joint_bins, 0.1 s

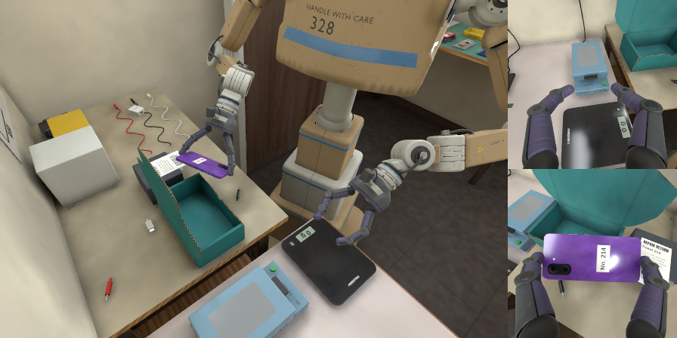R joints 12 30 -50 118 30 -67 114, 453 -208 135, 76 5 -65, 7 -100 1, 126, tips 0 -81 142, 0 80 143. L joints 21 43 -54 113 -3 -40 140, 466 162 137, 76 -38 -53, -45 -89 0, 57, tips 0 37 146, 0 -37 147. Torso joints 568. Base. Camera 850 205 674, -59 -38 -71, -54 84 0

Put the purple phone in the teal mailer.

128 128 128 128 128 128 128 255 128 128 128 128 128 128 128 128 128 128 128 128 128 117 128 128 128 128 128 128 128 128 128 128
